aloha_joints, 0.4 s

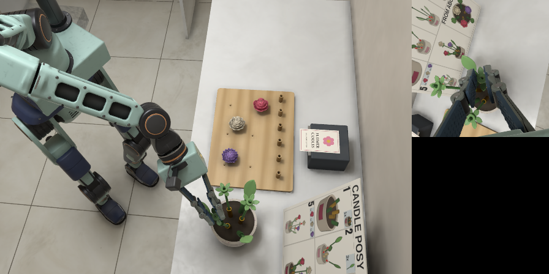R joints 43 47 56 105 83 -36 104, 684 -55 224, 61 -12 -78, -46 -85 -24, 17. Torso joints 420. Camera 916 -268 1162, -35 34 -87, 78 62 -7
[0.755, 0.819, 0.971, 1.841, 1.446, -0.621, 1.808, 0.12, 0.420]

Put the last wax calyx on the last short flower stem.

[0.739, 0.855, 0.948, 1.798, 1.426, -0.606, 1.790, 0.09, 0.420]
